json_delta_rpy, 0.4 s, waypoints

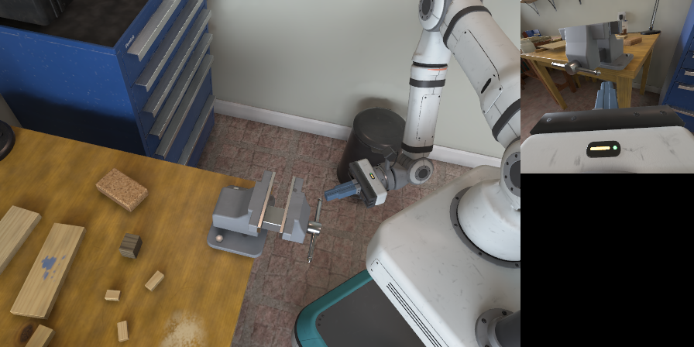R 338 114 30, 23 96 -14, 97 -24 -2, 0. Camera 10 557 823, 48 -34 -81, -52 -85 5

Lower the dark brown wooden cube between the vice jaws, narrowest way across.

{"arm": {"position": {"x": 69.3, "y": 10.8, "z": 48.4}, "rotation": {"roll": -14.9, "pitch": 5.5, "yaw": -6.2}}}
